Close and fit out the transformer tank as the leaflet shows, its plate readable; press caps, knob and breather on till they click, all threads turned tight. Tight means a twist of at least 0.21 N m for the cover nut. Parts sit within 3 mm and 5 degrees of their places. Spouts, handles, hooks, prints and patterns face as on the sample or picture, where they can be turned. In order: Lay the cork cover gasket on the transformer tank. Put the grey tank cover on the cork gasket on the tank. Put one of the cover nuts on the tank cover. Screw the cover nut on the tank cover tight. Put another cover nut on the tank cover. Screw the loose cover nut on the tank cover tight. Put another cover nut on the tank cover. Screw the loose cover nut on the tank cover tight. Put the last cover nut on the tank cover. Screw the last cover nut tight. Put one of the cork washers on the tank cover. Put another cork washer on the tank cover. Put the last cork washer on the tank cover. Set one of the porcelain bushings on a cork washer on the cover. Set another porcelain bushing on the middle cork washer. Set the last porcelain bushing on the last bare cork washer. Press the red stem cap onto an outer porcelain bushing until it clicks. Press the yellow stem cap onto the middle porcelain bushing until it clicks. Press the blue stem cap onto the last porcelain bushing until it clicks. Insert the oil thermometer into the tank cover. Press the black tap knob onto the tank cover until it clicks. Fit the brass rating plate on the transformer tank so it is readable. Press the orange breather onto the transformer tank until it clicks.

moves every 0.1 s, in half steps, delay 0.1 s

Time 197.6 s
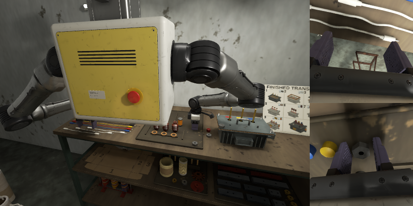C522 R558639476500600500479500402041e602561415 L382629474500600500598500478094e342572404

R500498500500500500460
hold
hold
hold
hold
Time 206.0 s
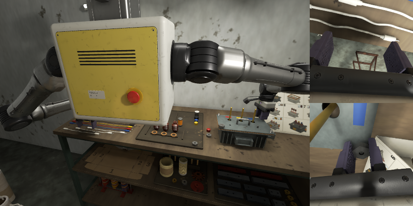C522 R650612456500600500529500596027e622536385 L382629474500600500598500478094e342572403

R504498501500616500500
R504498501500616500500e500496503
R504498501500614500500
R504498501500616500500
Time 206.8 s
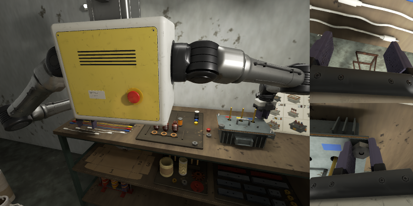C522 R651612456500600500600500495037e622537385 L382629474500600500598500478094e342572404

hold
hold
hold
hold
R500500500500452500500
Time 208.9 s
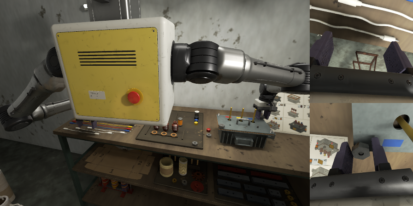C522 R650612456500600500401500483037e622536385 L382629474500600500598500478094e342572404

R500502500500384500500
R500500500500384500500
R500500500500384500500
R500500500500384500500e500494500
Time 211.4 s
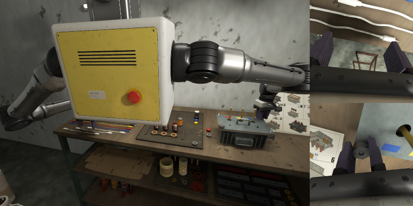C522 R650613456500600500400500504027e622536385 L382629474500600500598500478094e342572403

R500500500500614500500
R500500500500616500500e502496504
R501500501500618500500
R500500500500616500500
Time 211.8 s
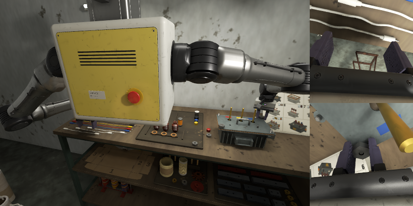C522 R650613456500600500438500579027e622536385 L382629474500600500598500478094e342572404

R500500500500616500500
R500500500500616500500
R500500500500616500500
R500500500500614500500e500496503
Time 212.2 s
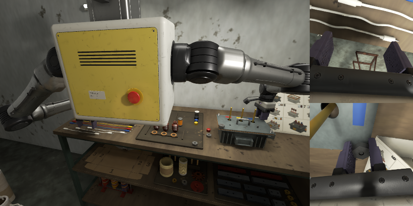C522 R650613456500600500530500595027e622537385 L382629474500600500598500478094e342572404

R500500500500614500500
R500500500500616500500
R500498500500616500500
R500498500500616500500
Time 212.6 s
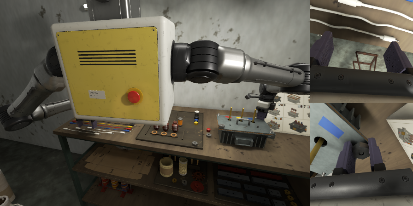C522 R650613456500600500592500540027e622537385 L382629474500600500598500478094e342572403

R500498500500608500510
R500498500500574500500
R500498500500534500500
R500498500500512500500
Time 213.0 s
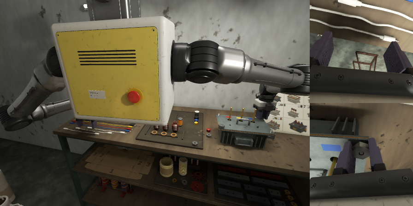C522 R650613456500600500600500495027e622537385 L382629474500600500598500478094e342572403

hold
hold
hold
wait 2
R500500500500452500500e501494501
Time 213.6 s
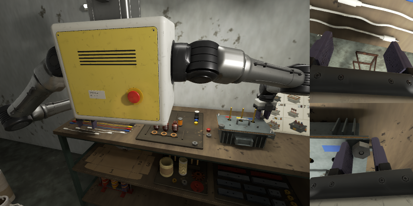C522 R650613456500600500600500498037e622537385 L382629474500600500598500478094e342572403

R500502500500404500500
R500502500500386500500
R500502500500384500500
R500500500500384500500
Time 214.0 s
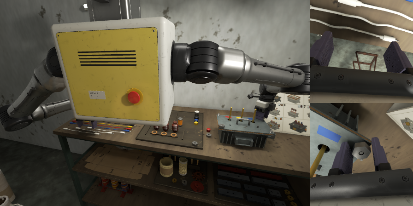C522 R650613456500600500575500566037e622537385 L382629474500600500598500478094e342572404

R500500500500384500500e502494504
R500500500500384500500
R501500501500386500500
R500502500500386500500
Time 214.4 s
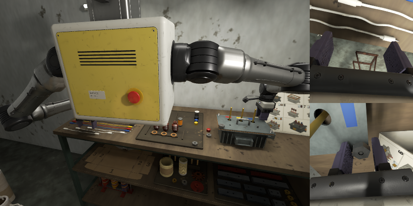C522 R650613456500600500488500599037e622536385 L382629474500600500598500478094e342572403

R500500500500384500500
R500500500500384500500
R500500500500386500500
R500500500500384500500e502494504
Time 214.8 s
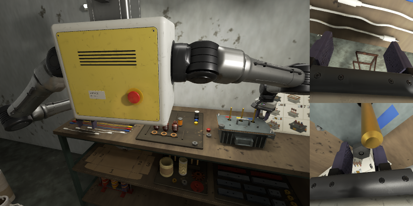C522 R650613456500600500417500555037e622537385 L382629474500600500598500478094e342572404

R500500500500384500500
R500498500500386500500
R499500499500386500500
R500500500500384500500
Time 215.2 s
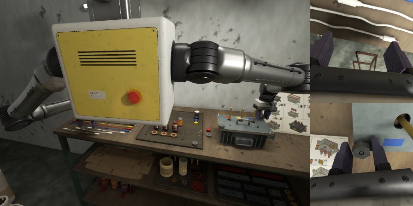C522 R650613456500600500401500483037e622536385 L382629474500600500598500478094e342572404

R500500500500384500500
R500500500500384500500
R500500500500384500500e500494503
R500500500501386499500
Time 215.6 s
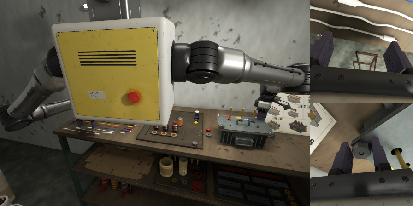C522 R650613456500600500459500409037e622536385 L382629474500600500598500478094e342572404

R501500501501386499500
R500502500500384500500
R500500500500392500463
R500500500500426500500
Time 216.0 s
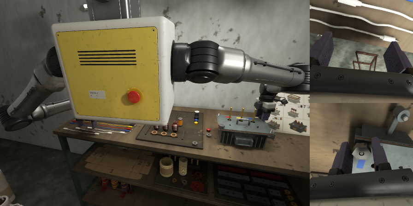C522 R650613456500600500537500407037e622536385 L382629474500600500598500478094e342572404

R500500500500464500500
R500500500
hold
hold
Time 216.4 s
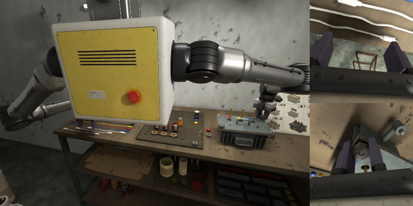C522 R650613456500600500545500411027e622536385 L382629474500600500598500478094e342572404

hold
hold
R500500500500548500500
R500500500500596500500e501494501
R500500500500614500500
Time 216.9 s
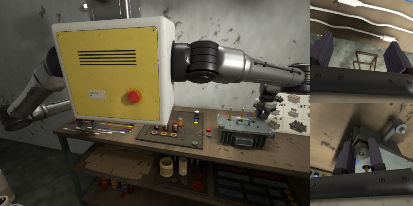C522 R650613456500600500522500402027e622536385 L382629474500600500598500478094e342572404

R500500500500614500500
R500500500500616500500
R500500500500616500500
R500498500500616500500
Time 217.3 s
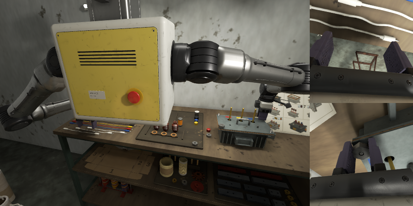C522 R650613456500600500441500420027e622536385 L382629474500600500598500478094e342572403

R500498500500616500500e501496501
R500498503500616500500
R501498501500616500500
R501498501500616500500
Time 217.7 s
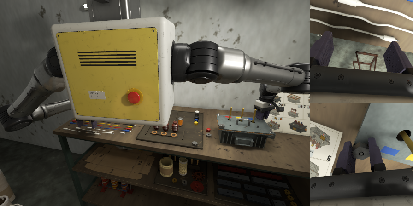C522 R650613456500600500400500493027e622536385 L382629474500600500598500478094e342572404

R501498501500616500500
R501498501500614500500e500496503
R501498501500616500500
R501498501500616500500
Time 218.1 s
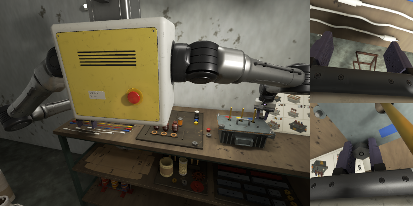C522 R650613456500600500438500579027e622536385 L382629474500600500598500478094e342572403

R501498501500616500500
R501498501500616500500
R501498501500616500500
R501498501500616500500e500494500
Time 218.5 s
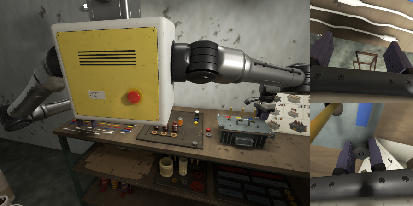C522 R650613456500600500520500598027e622537385 L382629474500600500598500478094e342572404

R501498501500614500500
R501498501500616500500
R500498500500616500500
R500498500500616500500
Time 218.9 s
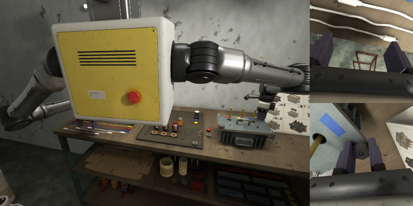C522 R650613456500600500587500549027e622537385 L382629474500600500598500478094e342572404

R500498500500608500510
R500498500500574500500
R500498500500536500500
hold
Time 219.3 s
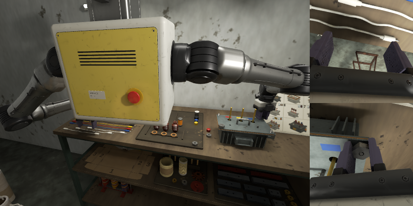C522 R650613456500600500600500496032e622537385 L382629474500600500598500478094e342572404

R501500499500502500500
R500500500
hold
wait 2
R500500500500452500500e502492504
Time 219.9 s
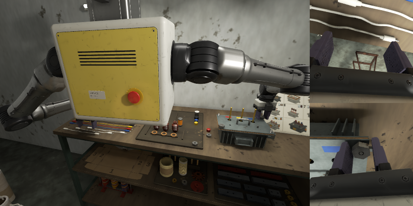C522 R650613456500600500600500493037e622537385 L382629474500600500598500478094e342572404

R500500500500404500500
R501500499500386500500
R500502500500384500500
R500502500500384500500
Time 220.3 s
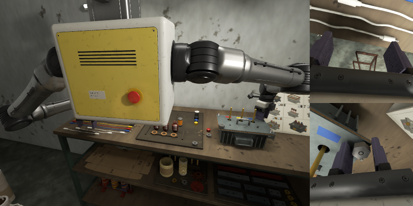C522 R650613456500600500568500573037e622537385 L382629474500600500598500478094e342572404

R500500500500386500500
R500500500500386500500
R500500500500384500500e502494504
R500502500500384500500
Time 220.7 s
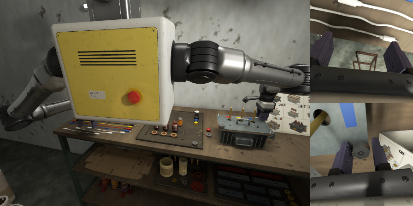C522 R650613456500600500499500600037e622536385 L382629474500600500598500478094e342572404

R500500500500384500500
R499500499500384500500
R500500500500386500500
R501500501500386500500
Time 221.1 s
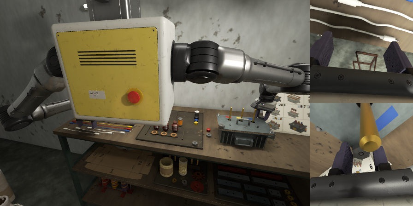C522 R650613456500600500424500565037e622537385 L382629474500600500598500478094e342572404

R500500500500384500500
R500500500500384500500e502494504
R500500500500384500500
R500498500500384500500
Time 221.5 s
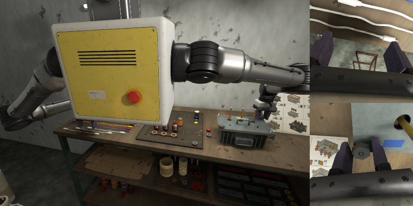C522 R650613456500600501401500484037e622536386 L382629474500600500598500478094e342572403

R499500499500384500500
R500500500500384500500
R500500500500386500500
R500500500500386500500e500496500
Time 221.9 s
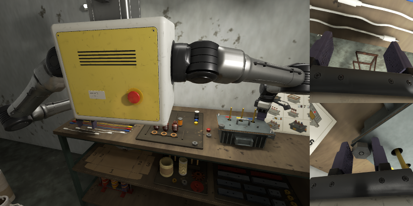C522 R650613456499600500458500409037e622537385 L382629474500600500598500478094e342572403

R500500500500384500500
R501500501501384499500
R500500500500390500463
R500500500500426500500
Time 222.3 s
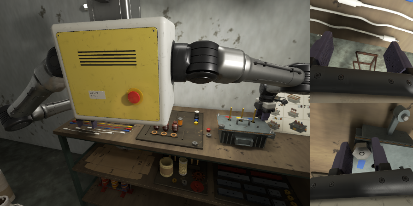C522 R650613456500600500530500405037e622536385 L382629474500600500598500478094e342572404

R500500500500466500500
R500500500500490500500
R500500500500498500500
hold
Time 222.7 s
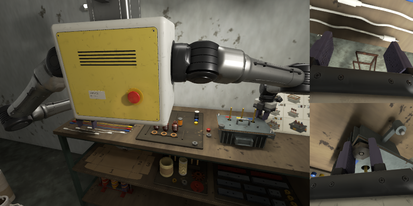C522 R650613456500600500544500410027e622537385 L382629474500600500598500478094e342572404

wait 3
R500500500500548500500
R500500500500596500500e501494501
R500500500500614500500
R500500500500614500500
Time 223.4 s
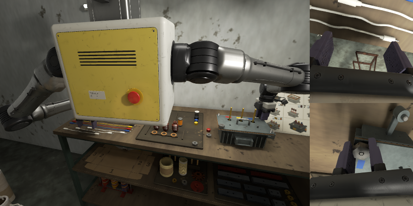C522 R650613456500600500490500401027e622536385 L382629474500600500598500478094e342572404

R500500500500616500500
R499500501500616500500
R499500501500616500500
R499500501500616500500e500496503
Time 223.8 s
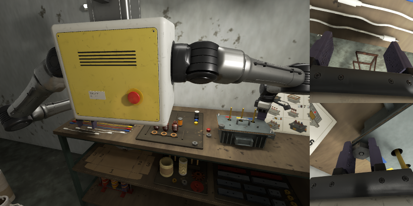C522 R650613456500600500418500443027e622537385 L382629474500600500598500478094e342572404

R500500500500614500500
R501500501500614500500
R501500501500616500500
R501500501500616500500
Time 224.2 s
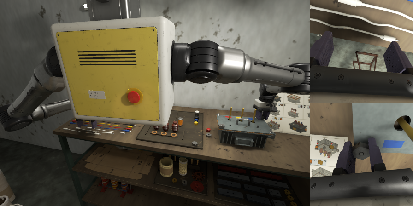C522 R650613456500600500407500536027e622536385 L382629474500600500598500478094e342572403

R501500501500616500500
R501498501500616500500e500496500
R501498501500616500500
R501498501500616500500
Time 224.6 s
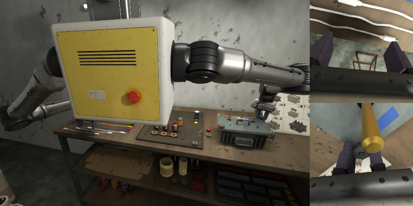C522 R650613456500600500457500590027e622536385 L382629474500600500598500478094e342572404

R501498501500616500500
R501498501500616500500
R501498501500616500500e500494500
R501498501500614500500
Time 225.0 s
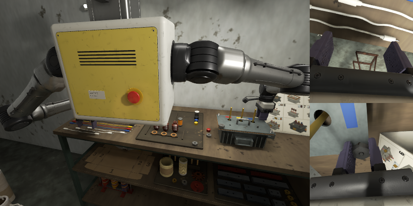C522 R650613456500600500540500591027e622537385 L382629474500600500598500478094e342572403

R501498501500616500500
R500498500500616500500
R500498500500616500500
R500498500500608500510
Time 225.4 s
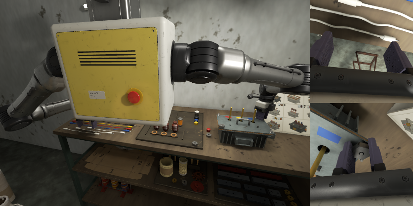C522 R650613456500600500598500519027e622537385 L382629474500600500598500478094e342572404

R500498500500572500500
R500498500500534500500e501492501
R500498500500512500500
hold
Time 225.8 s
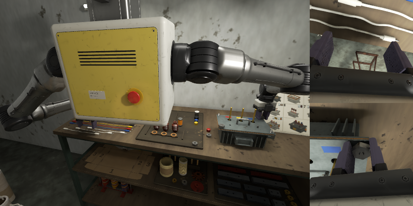C522 R650613456500600500600500493037e622536385 L382629474500600500598500478094e342572404

hold
hold
hold
R500500500500452500500
R500500500500404500500
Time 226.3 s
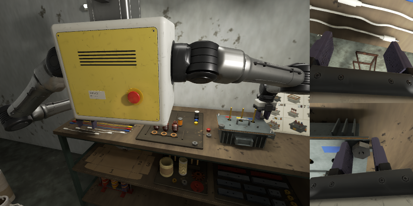C522 R650613456500600500600500507037e622536385 L382629474500600500598500478094e342572404

R500502500500386500500
R500502500500386500500
R500500500500384500500
R500500500500384500500e502494504
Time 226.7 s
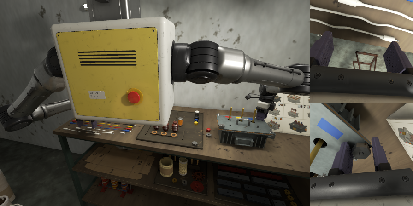C522 R650613456500600500560500580037e622537385 L382629474500600500598500478094e342572404

R500500500500384500500
R501500501500386500500
R501502499500386500500
R500500500500384500500
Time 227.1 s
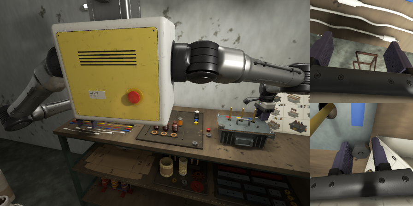C522 R650614456500600500468500595037e622537385 L382629474500600500598500478094e342572404

R500498500500384500500
R500500500500384500500
R500500500500384500500e502494504
R500500500500384500500
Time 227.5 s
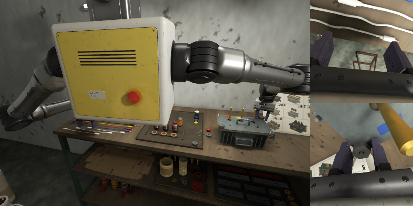C522 R650613456500600500407500536037e622536385 L382629474500600500598500478094e342572404

R500498500500386500500
R499502499500386500500
R500502500500384500500
R500500500500384500500
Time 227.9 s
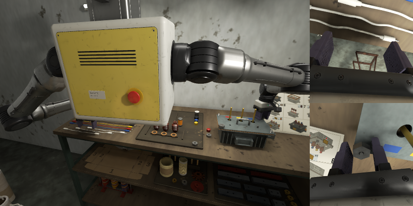C522 R650614456500600500407500463037e622537385 L382629474500600500598500478094e342572404

R500498500500384500500
R500500500500386500500e500494500
R500500500500384500500
R501500501500384500500
